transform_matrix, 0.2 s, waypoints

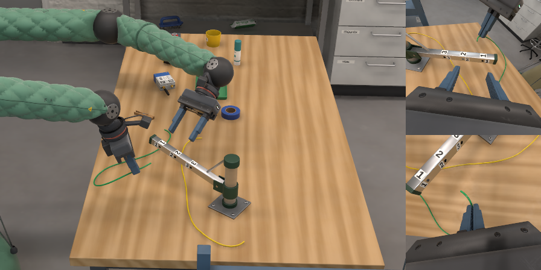R 799 -296 945, 32 11 -94, 32 -95 0, 3. L 910 -143 966, -43 -70 -57, -86 52 0, 61. Camera 1072 -1642 1956, -6 83 -55, 100 8 2
right matrix: 0.891 0.319 0.323 0.799 0.300 -0.948 0.108 -0.296 0.340 0.000 -0.940 0.945; gripper: 0.003
left matrix: -0.296 -0.855 -0.426 0.910 -0.492 0.518 -0.699 -0.143 0.819 0.003 -0.574 0.966; gripper: 0.061

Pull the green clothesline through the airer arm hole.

right matrix: 0.852 0.369 0.371 0.803 0.339 -0.929 0.146 -0.249 0.398 0.001 -0.917 0.951; gripper: 0.000
left matrix: -0.296 -0.855 -0.426 0.911 -0.492 0.518 -0.699 -0.143 0.819 0.003 -0.574 0.965
